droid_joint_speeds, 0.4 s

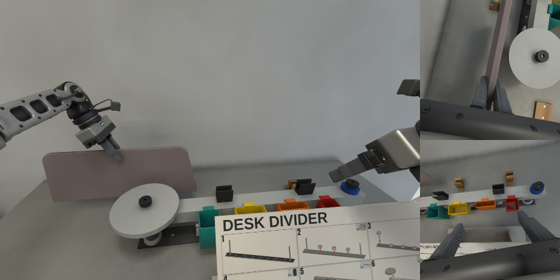R joints 112 72 -88 124 -91 76 34, 440 -246 1065, 53 20 -82, 35 -94 0, 99. L joints 95 42 -91 41 -65 90 -78, 588 347 974, 8 -42 -91, -98 -21 0, 12. Torso joints 363. Base. Head 6 26. Camera 132 10 1267, 89 9 -44, 10 -99 0

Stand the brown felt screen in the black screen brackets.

[0.00, 0.00, 0.00, 0.00, 0.00, 0.00, 0.00, 0.10, 0.13, 0.01, -0.04, 0.20, 0.03, 0.01, 0.22, 0.94, 0.001, 0.000, 0.000, 0.000, 0.00, 0.00]
